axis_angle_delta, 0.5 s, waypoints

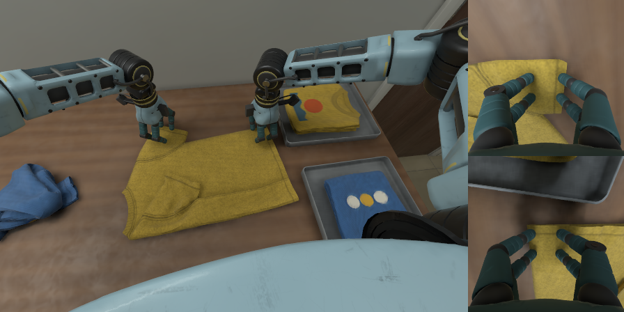R 470 -192 20, 0 -1 -100, -100 0 0, 30, tips 19 -23 131, 19 23 131, -19 23 131, -19 -23 131. L 544 101 21, 0 0 -100, 85 -52 0, 35, tips 19 26 131, 19 -25 131, -19 -25 131, -19 25 131. Base. Head -14 60. Camera 119 -17 542, 48 -12 -87, -25 -97 0

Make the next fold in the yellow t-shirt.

right position: 0.0 0.0 -0.5; rotation: 0.14 -0.98 -0.12 0.2; gripper: 2.9; thumb: 0.0 0.0 0.0; index: 0.0 0.0 0.0; middle: 0.0 0.1 -0.1; ring: 0.0 -0.1 -0.1
left position: 0.0 0.0 -0.5; gripper: 3.5; thumb: 0.0 0.1 0.0; index: 0.0 0.0 0.0; middle: 0.0 0.0 0.0; ring: 0.0 0.0 -0.1
base: 0.0 0.0 0.0
head: -0.2 -0.1
